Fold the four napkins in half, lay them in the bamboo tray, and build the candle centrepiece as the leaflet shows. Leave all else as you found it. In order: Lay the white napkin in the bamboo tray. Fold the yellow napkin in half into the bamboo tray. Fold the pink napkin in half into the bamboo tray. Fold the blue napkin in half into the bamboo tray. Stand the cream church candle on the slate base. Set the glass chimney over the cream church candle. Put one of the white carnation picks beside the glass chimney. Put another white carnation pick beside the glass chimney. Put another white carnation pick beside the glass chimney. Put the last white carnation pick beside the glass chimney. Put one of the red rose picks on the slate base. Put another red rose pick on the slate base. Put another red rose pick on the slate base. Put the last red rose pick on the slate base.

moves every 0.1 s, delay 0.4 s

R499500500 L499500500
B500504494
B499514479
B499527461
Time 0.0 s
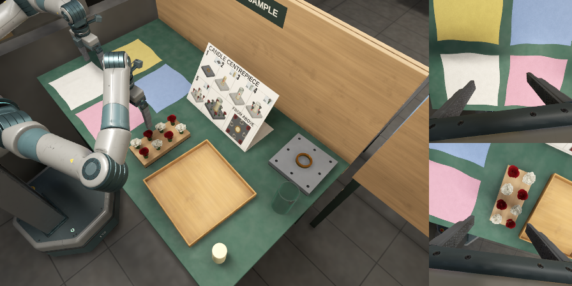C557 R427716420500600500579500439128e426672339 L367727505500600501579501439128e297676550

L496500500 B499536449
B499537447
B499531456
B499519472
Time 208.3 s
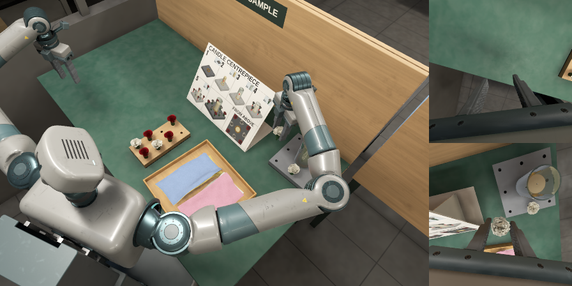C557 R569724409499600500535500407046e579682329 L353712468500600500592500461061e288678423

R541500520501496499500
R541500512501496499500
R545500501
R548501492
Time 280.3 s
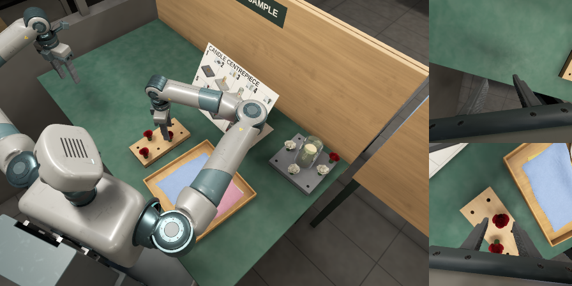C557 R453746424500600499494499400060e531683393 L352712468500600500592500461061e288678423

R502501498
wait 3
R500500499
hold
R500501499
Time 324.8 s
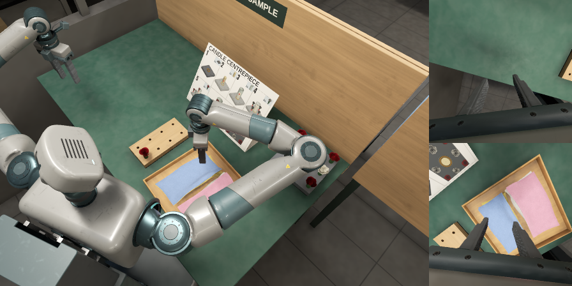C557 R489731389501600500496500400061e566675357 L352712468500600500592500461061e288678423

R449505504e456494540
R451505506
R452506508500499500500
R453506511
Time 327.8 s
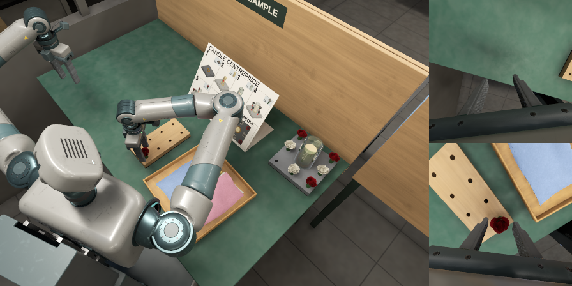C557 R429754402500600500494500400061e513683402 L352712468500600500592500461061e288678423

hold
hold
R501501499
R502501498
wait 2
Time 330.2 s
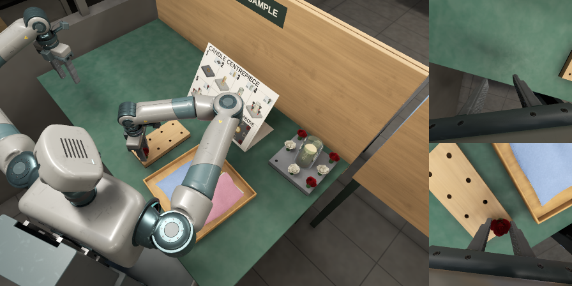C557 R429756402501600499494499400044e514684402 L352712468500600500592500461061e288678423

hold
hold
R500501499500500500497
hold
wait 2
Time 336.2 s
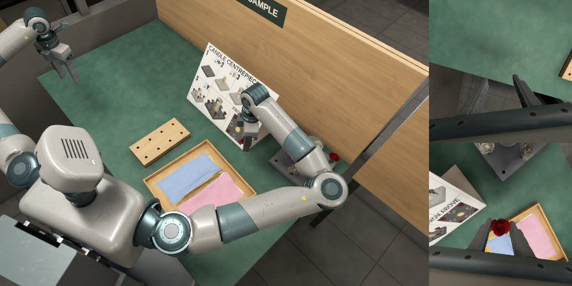C557 R535728398500600500494500400044e579682330 L352712468500600500592500461061e288678423

R546505499
R546511501
R544518501
R532523501
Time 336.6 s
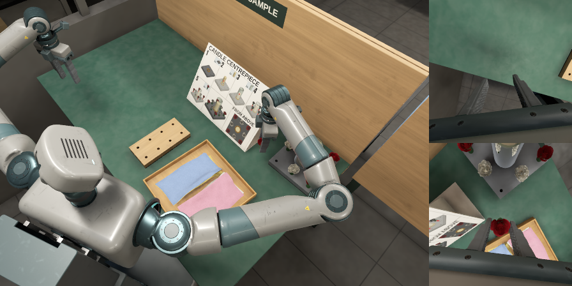C557 R551729397500600500494500400044e580684322 L353712468500600500592500461061e288678423

R519524500
R507523500
R502520499
R500513499
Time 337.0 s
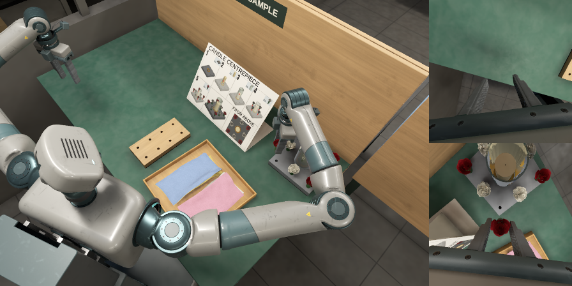C557 R567734398500600500494500400044e582687316 L353712468500600500592500461061e288678423

R500507499
hold
R499501499
hold
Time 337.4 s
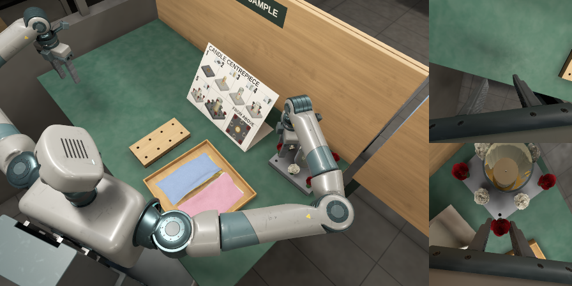C557 R569741398500600500494500400044e582690315 L353712468500600500592500461061e288678423

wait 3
R499500500
hold
hold
R499500499
hold
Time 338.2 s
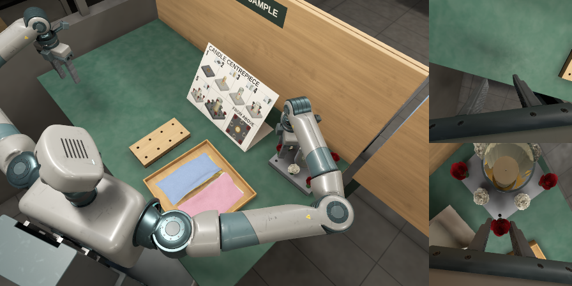C557 R569741398500600500494500400044e582690315 L353712468500600500592500461061e288678423

hold
R500502499
R500503499
R500506499
R499508499
R499510499e500500499
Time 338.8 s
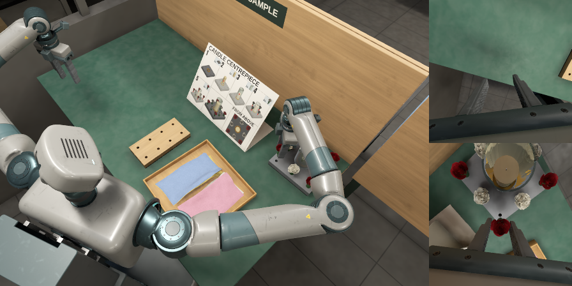C557 R569741398500600500494500400044e582690315 L353712468500600500592500461061e288678423

R499512499
R499512500500499501500
R499513499
R500512500
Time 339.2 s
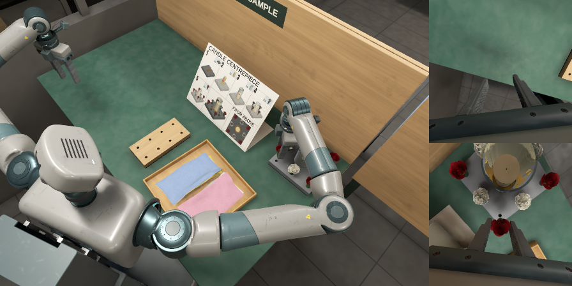C557 R569743398500600500494500400044e582690315 L353712468500600500592500461061e288678423

R500510500
R500508499
R499506499
hold
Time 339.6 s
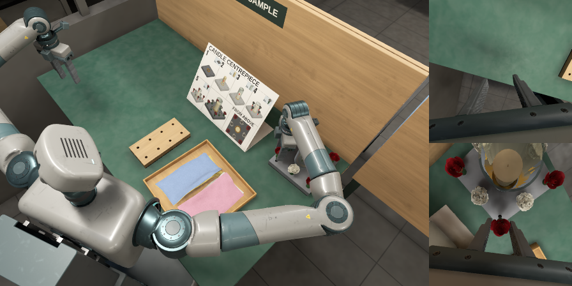C557 R569747398500600500495500400044e582691315 L353712468500600500592500461061e288678423

hold
hold
hold
R500501499
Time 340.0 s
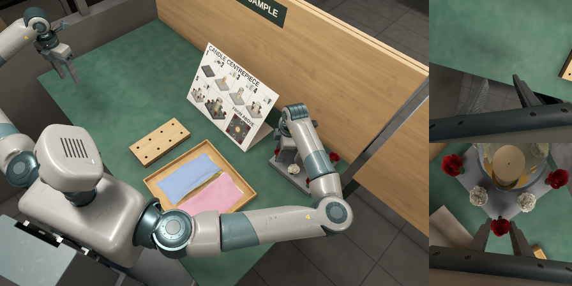C557 R569750398500600500495500400044e582692315 L353712468500600500592500461061e288678423

R500502499
R500503500500501499500
R500504500
R500506500
R500507499
R500507499
R500507499
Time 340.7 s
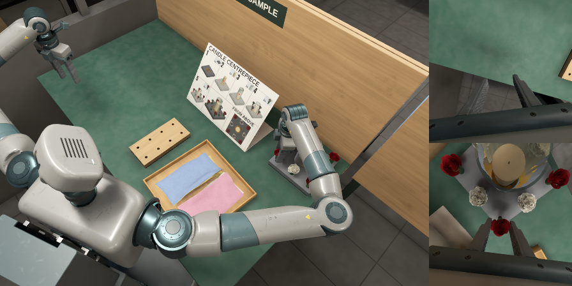C557 R569751398500600500494500400044e582692315 L353712468500600500592500461061e288678423

R500507499
R500508499
R500508499
R499508499
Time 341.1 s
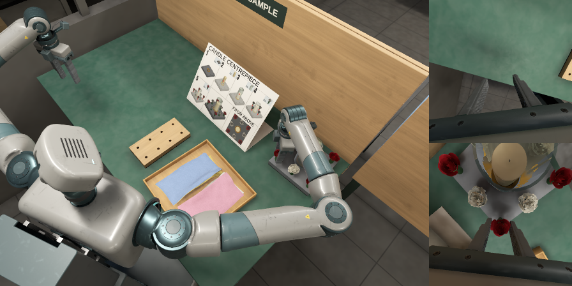C557 R569753398500600500494500400044e582693315 L353712468500600500592500461061e288678423

R499507499
R499506499
hold
R500500499
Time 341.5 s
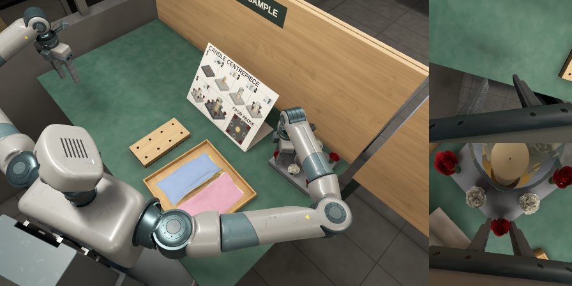C557 R569755398500600500494500400044e582694315 L353712468500600500592500461061e288678423

hold
hold
hold
hold
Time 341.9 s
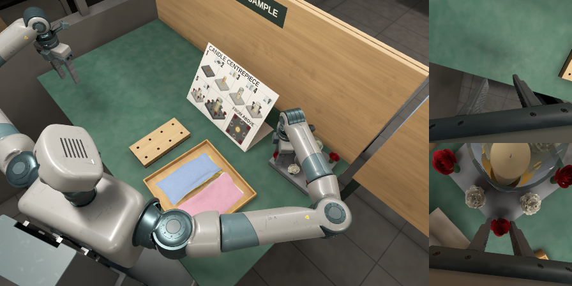C557 R569756398501600500494500400044e582694314 L352712468500600500592500461061e288678423

hold
R499501500500500500517
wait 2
R500500499
hold
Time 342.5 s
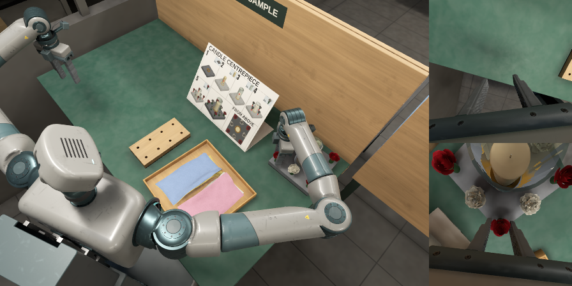C557 R569756398500600500494500400044e582694314 L353712468500600500592500461061e288678423

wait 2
R500496499
R500490499
R500482499
R500476499
R499468499
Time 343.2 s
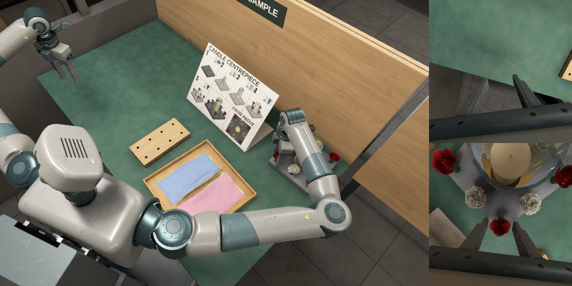C557 R569756398500600500494500400061e582694315 L353712468500600500592500461061e288678423

R499463499
R499459499500499500500
R499458498
R498458497500498501500
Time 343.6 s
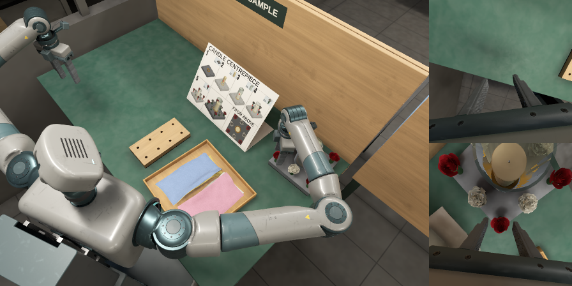C557 R569751398500600500494500400061e582693315 L353712468500600500592500461061e288678423

R497458495500497500500
R495463494500497500500e499484501
R495468494500497500500e499482499
R495475495e499483498
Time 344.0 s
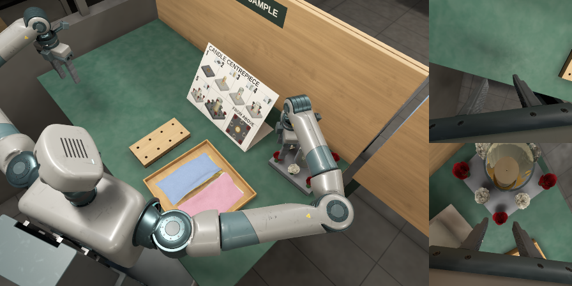C557 R569736398500600500495500400061e582687316 L353712468500600500592500461061e288678423

R496482496500498500500e499486498
R497490497e499490499
hold
hold
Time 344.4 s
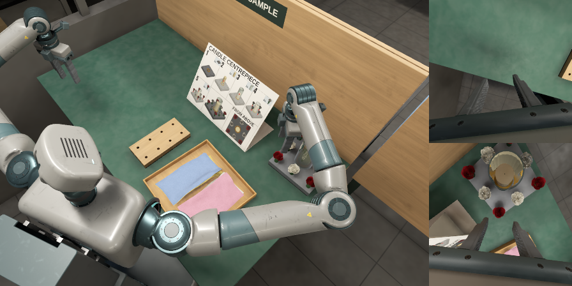C557 R567723396500600500499500400061e581681316 L353712468500600500592500461061e288678423

hold
R495498497500499500503 L500500499500500500503
R489496495500498500511 L500500499500500500510
R480493491500497500500
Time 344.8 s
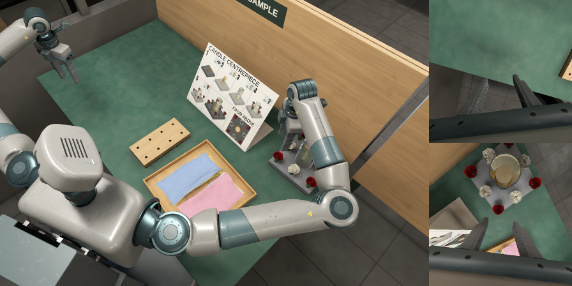C557 R566720396500600500500500400061e581679316 L352712468500600500592500461061e288678423

R473491488500497500511e499491498 L499501499500500500522
R464488484500496500500
R458487481500495500512 L499501499500500500511
R454487479500494501500
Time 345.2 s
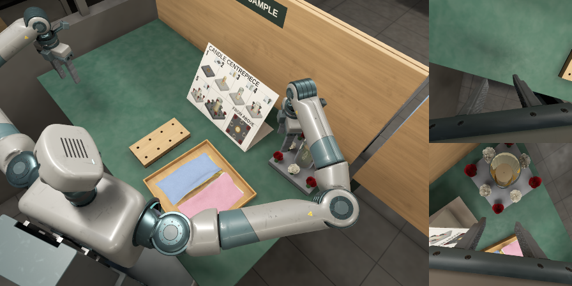C557 R564719395500600500501500400072e581678316 L353712468500600500592500461061e288678423

R452489478499493501511 L500500499500500500511
R452490478499493501500
R451492478499494501511 L500500499501500500511
R451493477500495501500
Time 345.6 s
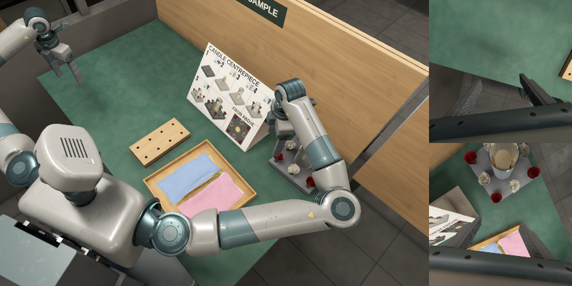C557 R552715390501600501506501400095e581675315 L352712468500600500592500461094e288678423

R451494477500495501508e496486508 L499500499501500500508
R456495479500495501500
R462497481499496501504 L500500499500500500504
R470499485499497501500
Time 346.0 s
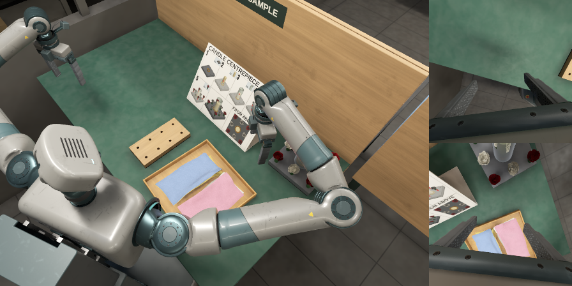C557 R538712383501600500513500401117e580673316 L353712468500600500592500461116e288678423

R478500489
R487500493500499501500
hold
hold
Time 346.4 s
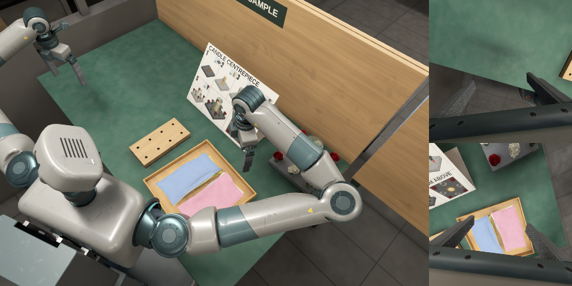C557 R522710376500600500519500402128e579668319 L352712468500600500592500461128e288678423

hold
R500501499
hold
hold
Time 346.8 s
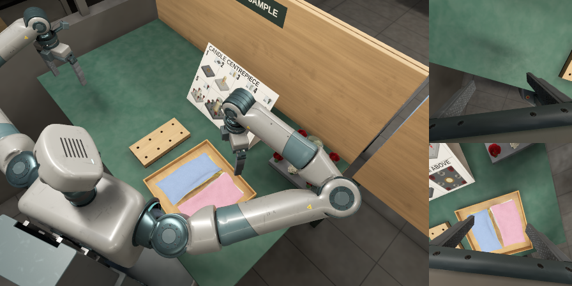C557 R517709374500600500520500402128e578668320 L353712468500600500592500461128e288678423

hold
hold
hold
hold
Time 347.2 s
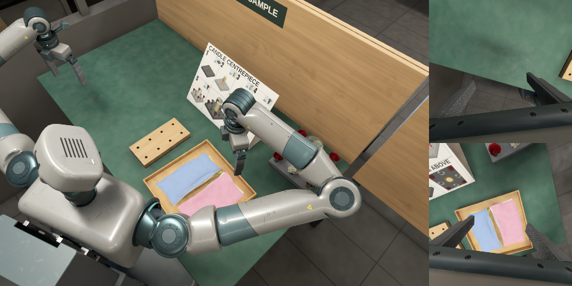C557 R518709374500600500520500402128e578668320 L353712468500600500592500461128e288678423

hold
hold
hold
